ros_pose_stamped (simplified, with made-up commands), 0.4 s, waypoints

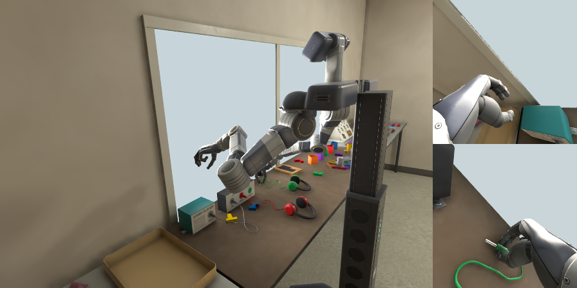R 594 -320 775, 0 1 -100, 97 26 0, 12, tips 15 31 125, 24 57 126, 6 58 126, -10 40 66, -21 39 60. L 521 288 1102, 30 17 -94, -82 -47 -34, 31, tips 15 -24 124, 24 -70 125, 6 -70 125, -10 -40 66, -21 -39 59. Base. Camera -293 1020 1489, 68 -69 -25, -72 -69 -7
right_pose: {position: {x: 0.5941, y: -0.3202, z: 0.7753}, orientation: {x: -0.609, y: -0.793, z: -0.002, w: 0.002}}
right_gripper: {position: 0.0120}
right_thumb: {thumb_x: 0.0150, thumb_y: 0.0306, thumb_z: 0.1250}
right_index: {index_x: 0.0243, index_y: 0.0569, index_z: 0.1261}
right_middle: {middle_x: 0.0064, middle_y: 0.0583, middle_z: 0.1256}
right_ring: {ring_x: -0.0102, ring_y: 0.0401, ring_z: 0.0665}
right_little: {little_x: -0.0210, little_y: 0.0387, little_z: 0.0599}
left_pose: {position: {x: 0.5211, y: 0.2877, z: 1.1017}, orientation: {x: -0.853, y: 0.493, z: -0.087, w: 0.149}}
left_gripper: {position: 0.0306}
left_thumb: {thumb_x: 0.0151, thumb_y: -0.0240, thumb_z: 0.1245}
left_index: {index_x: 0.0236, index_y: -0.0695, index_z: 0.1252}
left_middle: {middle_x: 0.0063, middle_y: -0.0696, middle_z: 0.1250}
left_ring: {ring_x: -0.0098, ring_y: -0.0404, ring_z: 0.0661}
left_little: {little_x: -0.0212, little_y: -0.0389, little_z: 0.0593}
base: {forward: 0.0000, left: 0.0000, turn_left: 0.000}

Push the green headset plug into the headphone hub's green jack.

right_pose: {position: {x: 0.5931, y: -0.3202, z: 0.7733}, orientation: {x: -0.609, y: -0.793, z: -0.002, w: 0.001}}
right_gripper: {position: 0.0000}
right_thumb: {thumb_x: 0.0164, thumb_y: 0.0483, thumb_z: 0.1193}
right_index: {index_x: 0.0221, index_y: 0.0484, index_z: 0.1227}
right_middle: {middle_x: 0.0055, middle_y: 0.0517, middle_z: 0.1223}
right_ring: {ring_x: -0.0102, ring_y: 0.0401, ring_z: 0.0635}
right_little: {little_x: -0.0210, little_y: 0.0387, little_z: 0.0569}
left_pose: {position: {x: 0.5213, y: 0.2875, z: 1.1017}, orientation: {x: -0.853, y: 0.493, z: -0.087, w: 0.149}}
left_gripper: {position: 0.0307}
left_thumb: {thumb_x: 0.0149, thumb_y: -0.0234, thumb_z: 0.1243}
left_index: {index_x: 0.0231, index_y: -0.0697, index_z: 0.1251}
left_middle: {middle_x: 0.0062, middle_y: -0.0698, middle_z: 0.1248}
left_ring: {ring_x: -0.0099, ring_y: -0.0405, ring_z: 0.0658}
left_little: {little_x: -0.0209, little_y: -0.0389, little_z: 0.0593}
base: {forward: 0.0001, left: 0.0000, turn_left: 0.000}
